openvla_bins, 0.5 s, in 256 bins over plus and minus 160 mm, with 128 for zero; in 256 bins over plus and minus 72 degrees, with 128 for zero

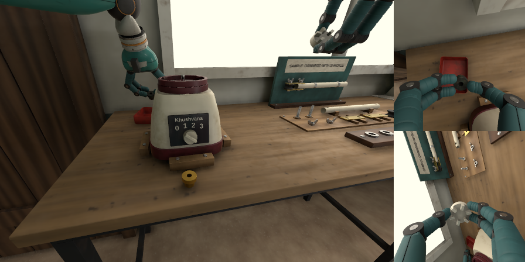R 249 -183 296, 2 32 95, -8 95 -31, 27, tips 0 -22 145, 12 22 146, -12 22 146. L -149 -118 488, -1 60 80, 100 4 -2, 17, tips 0 21 130, 12 -12 130, -12 -13 131. Base. Head 4 27. Camera 205, 0 -89 -45

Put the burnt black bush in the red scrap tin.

128 128 128 128 128 128 25 128 128 128 128 128 128 128 128 128 125 138 136 132 126 125 4 128 128 128 128 127 129 128 128 128 128 128 128 128 128
